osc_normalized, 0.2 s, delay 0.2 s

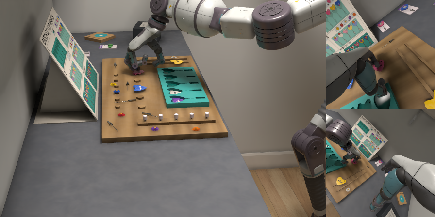R 538 -546 283, 0 0 -100, 100 0 0, 119, tips 21 -14 152, 30 130 154, 6 130 155. L 707 -330 35, -20 8 -98, -90 37 21, 28, tips 24 -25 133, 25 -92 135, 8 -54 93. Camera 1542 1374 696, -43 -81 -40, -88 47 0

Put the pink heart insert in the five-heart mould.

[0.000, 0.000, 0.000, 0.000, 0.000, 0.000, -1.00, 0.000, 0.000, 0.000, 0.000, 0.000, 0.000, 0.000, 0.000, 0.000, -0.001, -0.001, -0.004, 0.000, 0.000, 0.000, 0.52, 0.000, 0.000, 0.000, -0.006, -0.005, -0.001, 0.000, 0.000, 0.000]
